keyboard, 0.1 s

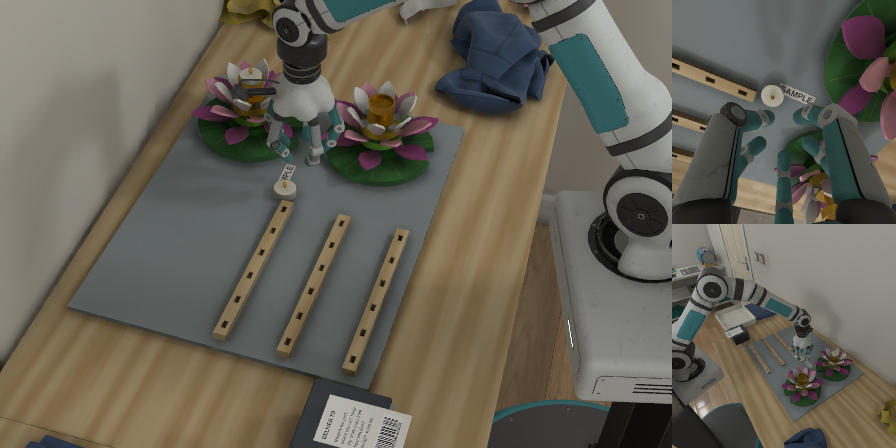R -24 1147 1327, 1 100 0, 75 -1 66, 47, tips 0 -32 146, 30 -11 147, 19 26 147, -19 26 147, -30 -10 147. Base. Camera 1246, 2 71 71, 100 -3 0

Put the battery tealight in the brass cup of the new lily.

> a7 f7 s6 q4
